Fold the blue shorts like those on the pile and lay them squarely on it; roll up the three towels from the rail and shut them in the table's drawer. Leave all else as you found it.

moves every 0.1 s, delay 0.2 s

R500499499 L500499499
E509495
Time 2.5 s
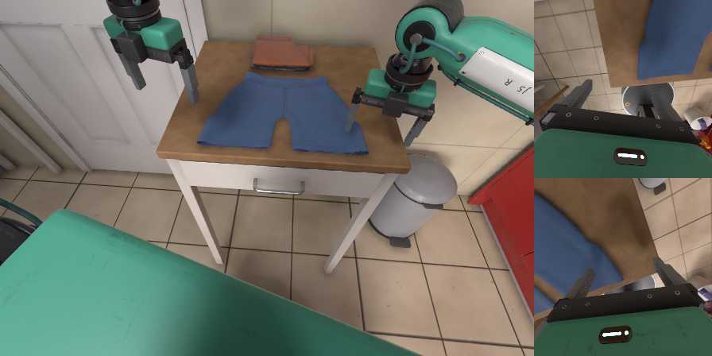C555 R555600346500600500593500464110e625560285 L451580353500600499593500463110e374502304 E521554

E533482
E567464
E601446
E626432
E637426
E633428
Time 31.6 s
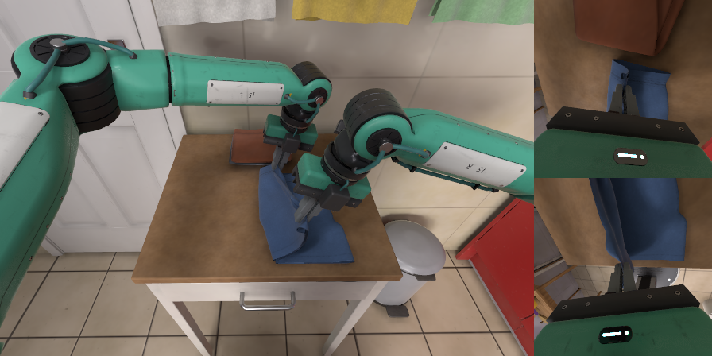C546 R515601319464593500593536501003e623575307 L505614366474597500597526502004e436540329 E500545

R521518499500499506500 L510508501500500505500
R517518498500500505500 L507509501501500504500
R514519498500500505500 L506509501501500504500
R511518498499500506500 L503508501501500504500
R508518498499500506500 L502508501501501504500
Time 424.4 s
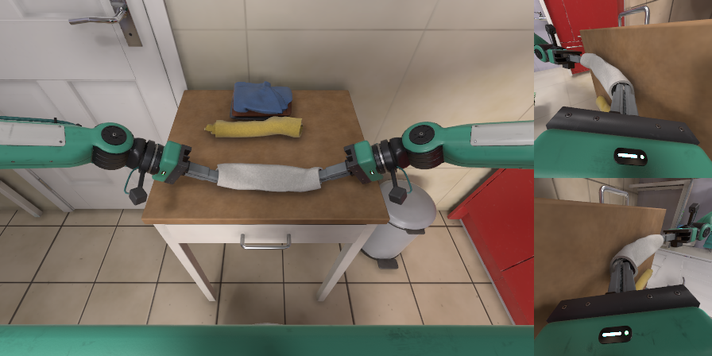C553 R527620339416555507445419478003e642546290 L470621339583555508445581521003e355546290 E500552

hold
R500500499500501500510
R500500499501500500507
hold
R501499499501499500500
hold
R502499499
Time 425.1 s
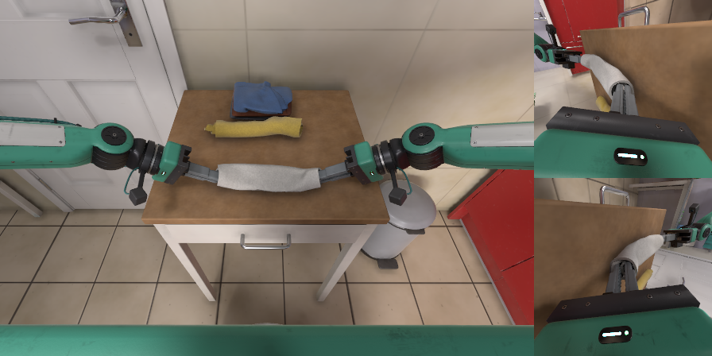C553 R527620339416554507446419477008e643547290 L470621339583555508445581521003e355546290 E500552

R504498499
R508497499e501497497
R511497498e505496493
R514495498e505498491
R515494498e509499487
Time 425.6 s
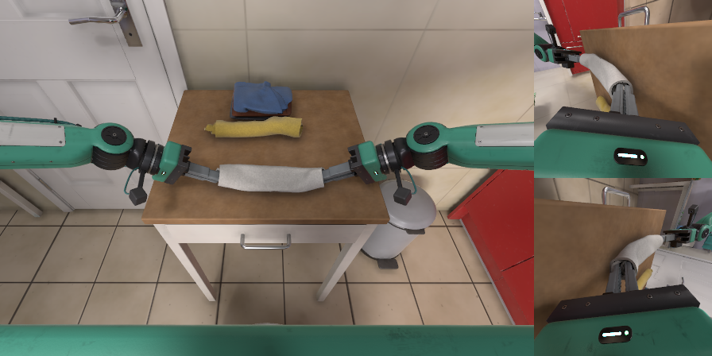C553 R529619339416554507446419477008e643546289 L470621339583555508445581521003e355546290 E500552

R516492498
R516490498
R510493498
hold
hold
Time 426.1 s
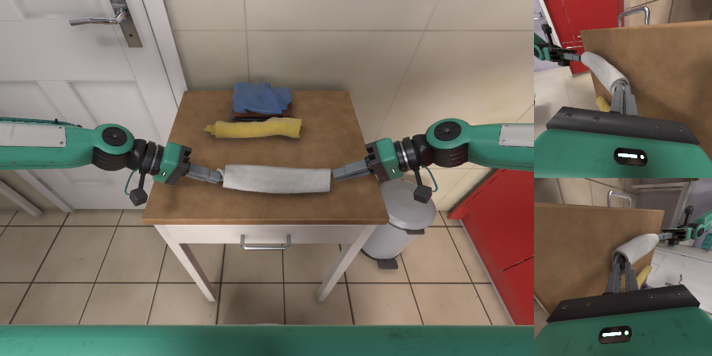C553 R537616338416554507446419477009e648546281 L470622339583555508445581521003e355547290 E500552

hold
hold
R503491499506497501540
R507484498511494503540
R508481498514492504540
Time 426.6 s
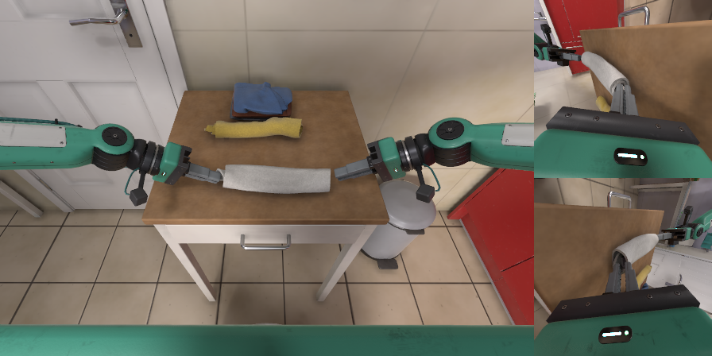C553 R537615338416554507446420474015e649546280 L470622339583555508445581521003e355547290 E500552

R508481498514492504524e510518482
R508481498514492504500e509517483
R508482497514493504500e507511485
R507481498514493504500
R506483498513494504500
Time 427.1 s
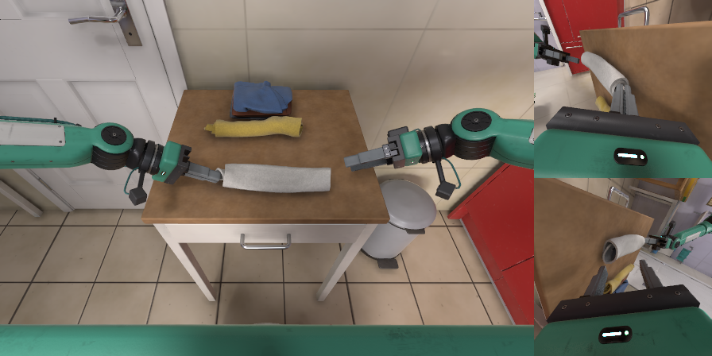C553 R541606338412546507456425450060e653552272 L470621339583555508445581521003e355546290 E500552

R504488499509496503500
hold
hold
hold
hold
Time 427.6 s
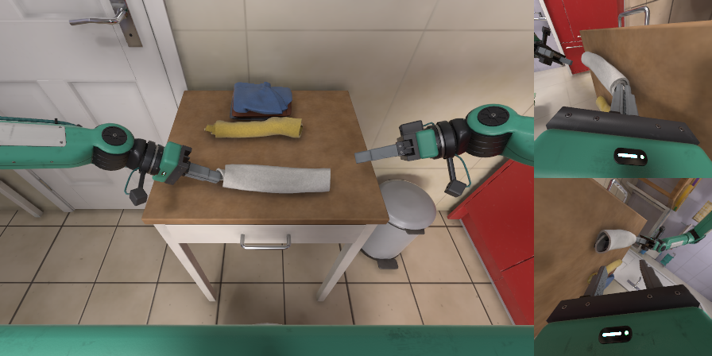C553 R543601338409541508464432436060e655554267 L470622339583555508445581521003e355546290 E500552

R500499499520491498500
R500499499540482496500
R500500499549478496500
R500499499550478496500e501508498
R500499499550478495500
R499499499550478495500
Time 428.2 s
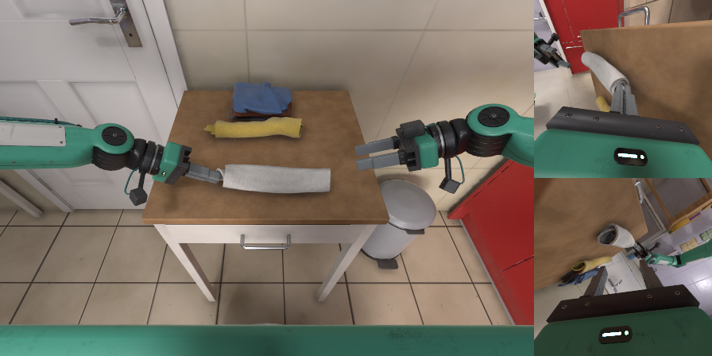C553 R543601338409541508479470407060e655557266 L470622339583555508445581521003e355546290 E500552

R499500499549478495500
R500499499549478496500e500506500
R500499499550477496500
R500499499550478495500
R500500499549478495500
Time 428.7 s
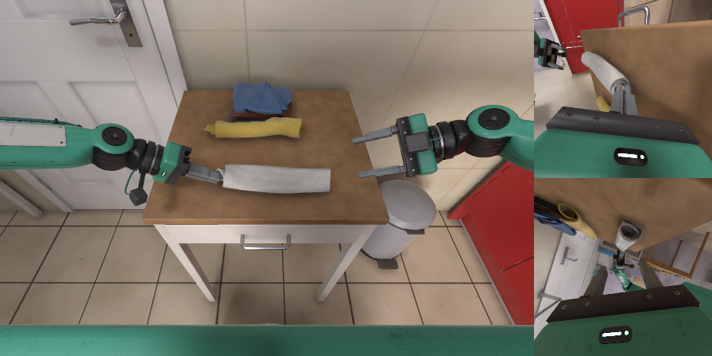C553 R543601338409540508522563426060e656562265 L470622339583555508445581521003e355546290 E500552

R500499499550478495500
R499499499550478495500e499506501
R499499499549478496500
R500499499549478495500
R500499499549478495500
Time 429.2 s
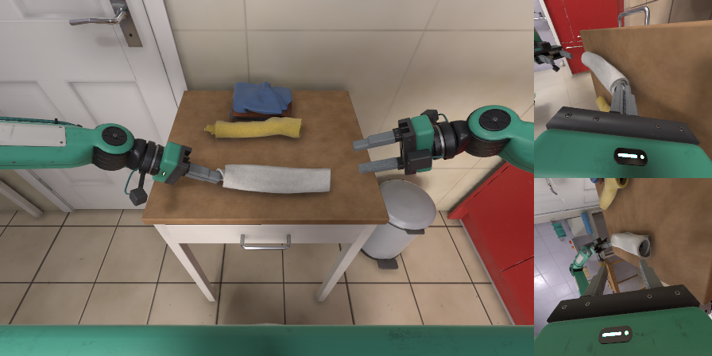C553 R543601338409541508541591506060e656565264 L470622339583555508445581521003e355546290 E500552

R500499499550478495500e498506502
R500499499549478495500
R500499499550477495500
R499499499547479496500
R499500499530487497500
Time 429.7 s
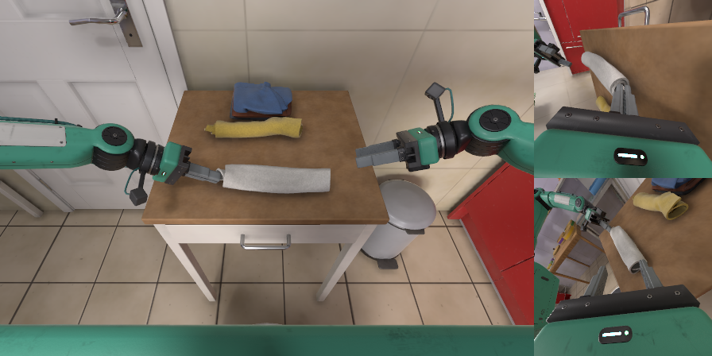C553 R544601338409541508527543586060e656568264 L470622339583555508445581521003e355546290 E500552

R500499499511495499500
R500499499
hold
R500500499500500500508
R500502499500500499500
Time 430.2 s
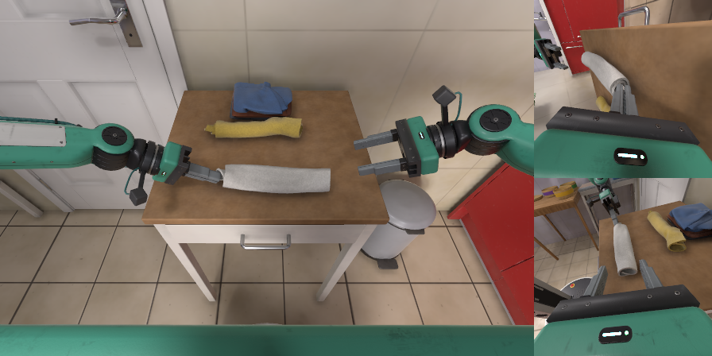C553 R543601338409541507508500600060e655571263 L470622339583555508445581521003e355546290 E500552

R500505499
R500509500500500497500e499499504
R499514501499500496500e498499507
R499517502499500495500
R499519501500500494500
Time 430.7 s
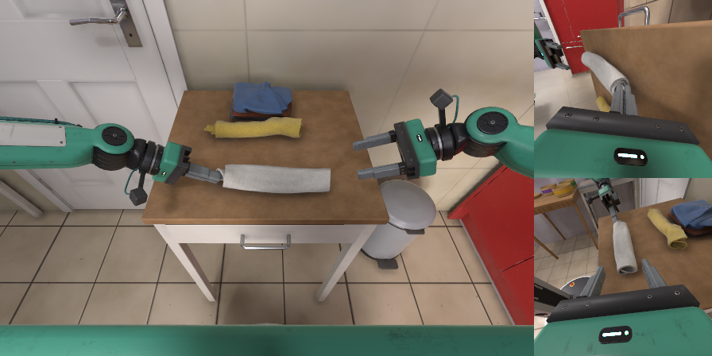C553 R544603338410542507508500600068e655571264 L470622339583555508445581521003e355546290 E500552

R498519500500500494500
R497517500500501495500
R493517501500501495500
R489516500499501495500
R484513500499501496500
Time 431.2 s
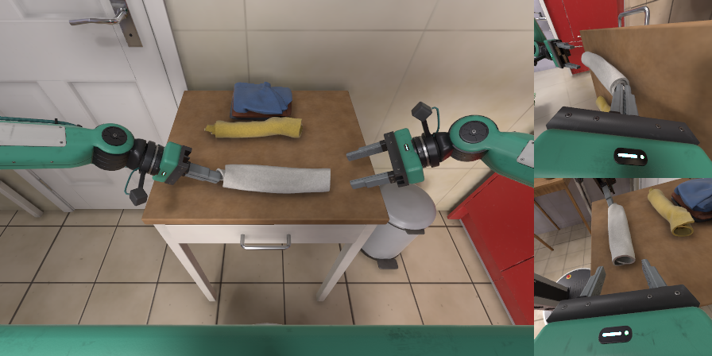C553 R543613339414551507508500600068e654572267 L470622339583555508445581521003e355546290 E500552

R482510500500501497500
R482506500
R484503500
R487501499
R492500499e496499508
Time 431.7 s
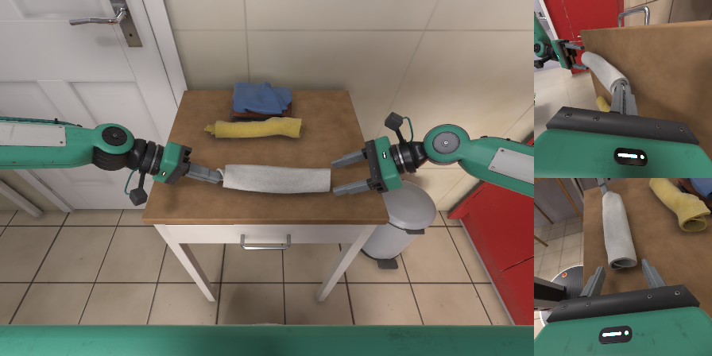C553 R534620339417556508510500600068e650575275 L470622339583555508445581521003e355546290 E500552

R496499499
hold
R500500499
hold
R500499499500500500460
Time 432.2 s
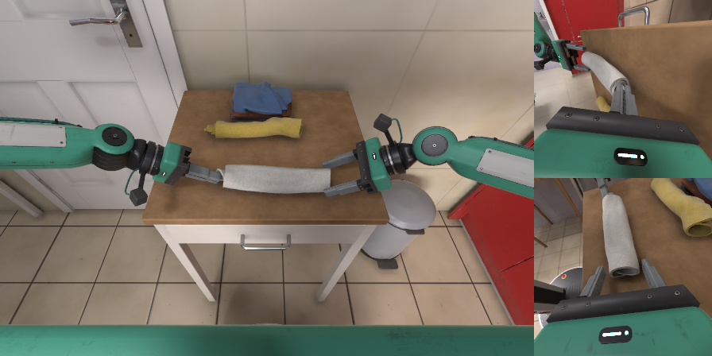C553 R531620339417556508510500600068e649575277 L470622339583555508445581521003e355546290 E500552

R500499499500500500460
R500499499500500500460
R500499500500500500490
R500499499500500500490
R500499499500500500490
R500500499500500500490
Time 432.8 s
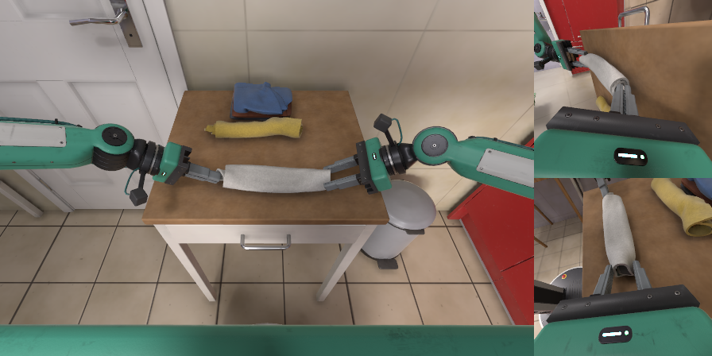C553 R531620339417556508510500600034e649575277 L470622339583555508445581521003e355546290 E500552

R500500499500500500491
R500499499500500500490
R500499499500500500495
R500499499500500500494
R499499499500500500494
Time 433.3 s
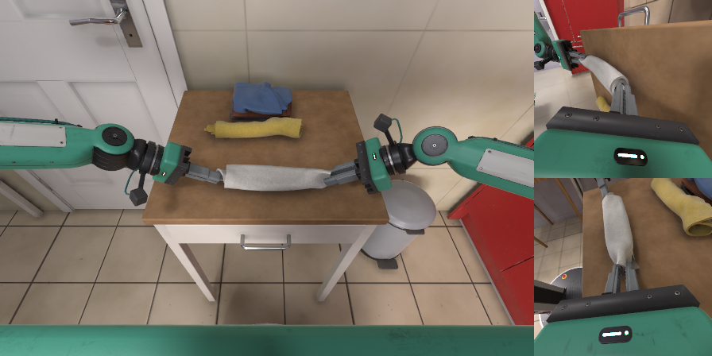C553 R531620339417556508510501600012e649575277 L470622339583555508445581521003e355546290 E500552

hold
hold
hold
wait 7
L500500499501500500510
L500500499501501500507
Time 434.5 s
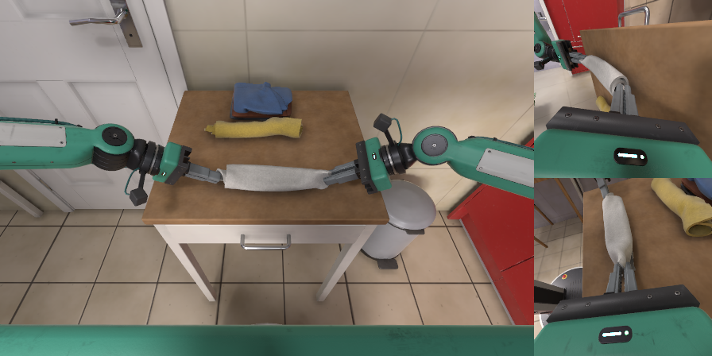C553 R531620339417556508510501600006e649575277 L470622339583555508445581521003e355546290 E500552

L500499499501501500500
L499499499
L498499499
L496498499
L492497499
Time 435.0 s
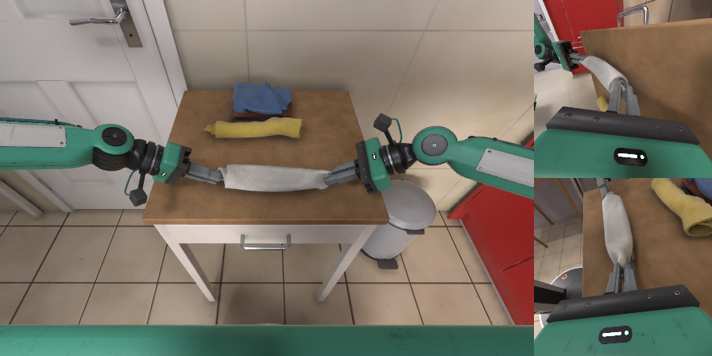C553 R531620339417556508510501600006e649575277 L470622339584554508445581523009e355547290 E500552

L489497498
R500500499 L486496498
L484494498
L483491498
L485490498
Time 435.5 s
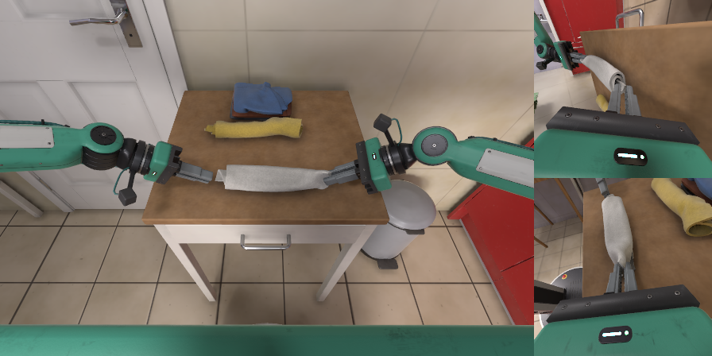C553 R531621339417556508510501600006e649575277 L465621338583554508445581523009e352547286 E500552

L491493498
hold
hold
hold
hold
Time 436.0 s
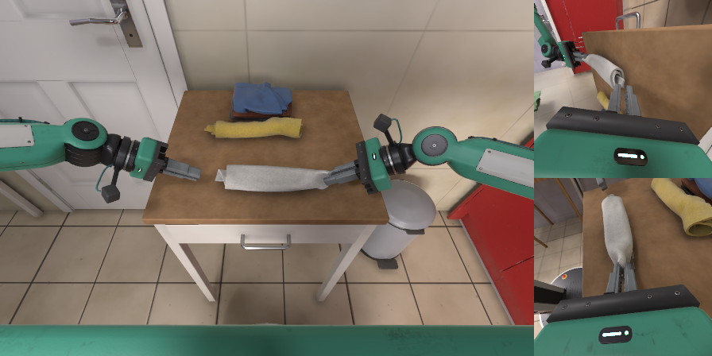C553 R531621339417556508510501600006e649575277 L460618338583555508445581523009e349546280 E500552

L498491500506503498540
L497484501511507497540
L496481500514508496533
L497482500514508496500
L497481500514507496500
L497481501514507496500
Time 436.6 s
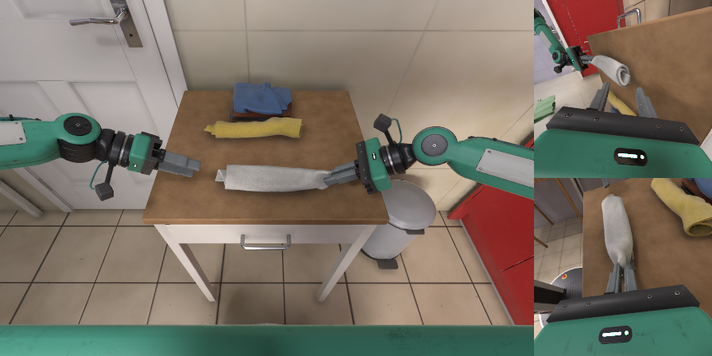C553 R531621339417556508510501600006e649575277 L459612339586550508452578540052e346550276 E500552

L498481501514507496500
L498483501513506496500
L498489500508504497500
L499495499
hold
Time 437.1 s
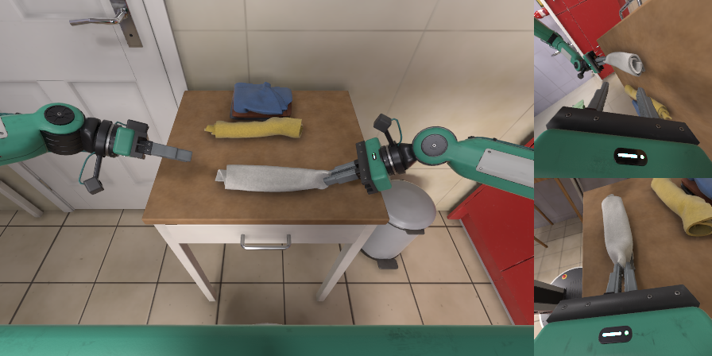C553 R531621339417556508510501600006e649575277 L457603340591541509463568563052e344553271 E500552

hold
Re499502501 L501499499521509502500e499514499
L500499499541518504500
L499500499549522504500
L500499499549522504500
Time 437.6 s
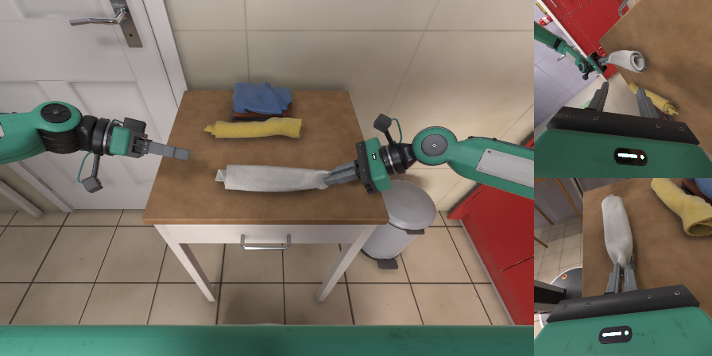C553 R531621339417556508510501600006e649576277 L457602340591541509469553579052e343558270 E500552

L501499499550522504500
L501499499550522504500
L500499499550522505500e501507501
L500499499550522505500
L500499499550522504500
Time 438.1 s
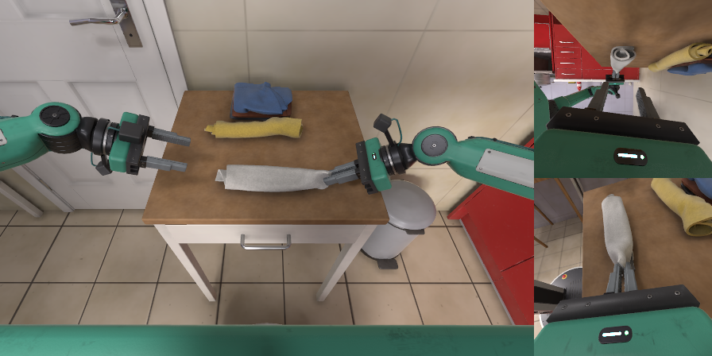C553 R531620339417556508510501600006e649576277 L457602340591540508506467594052e343564269 E500552

L500500499550522504500
L500499499550522505500
L501499499550522505500e501508500
L501499499550522505500
L500499499550522504500
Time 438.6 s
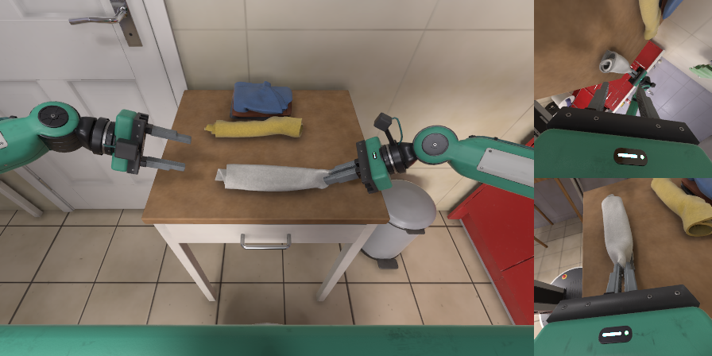C553 R531620339417556508510501600006e649575277 L457602340591541508538411524052e344568268 E500552

L500499499549522504500e501509500
L500499499550522505500
L501499499550522505500
L501500499550522505500e501508500
L500500499550522504500
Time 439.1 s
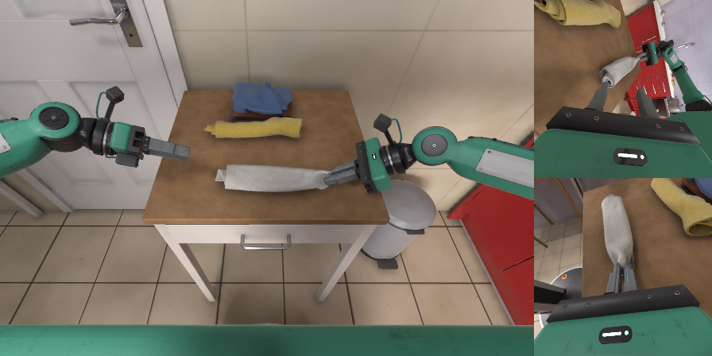C553 R531620339417556508510501600006e649576277 L457602340591541508535435432052e344573267 E500552

L500499499546520504500
L500499499530513503500
L500499499511505501500
hold
L500499499500500500500
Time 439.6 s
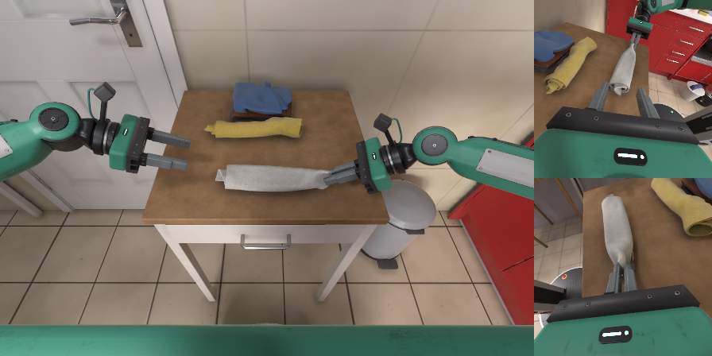C553 R531620339417556508510501600006e649576277 L457602340591541508509500400052e344577267 E500552

L500499499500500500488
L500501500500500501500
L500504500500500502500
L501509500500501503500
L502513501500501504500
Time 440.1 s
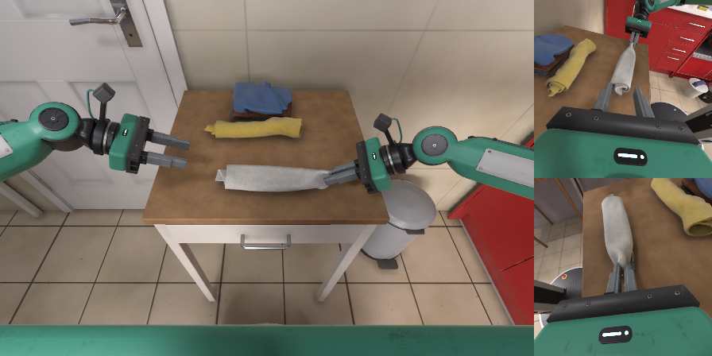C553 R531620339417556508510501600006e649576277 L457603340591541508509500400040e344577267 E500552

L503516502500501505500
L504517502499501505500e505502511
L505518501499501505500e506502512
L506518501500501505500e506504511
L509518501500502505500e508505514
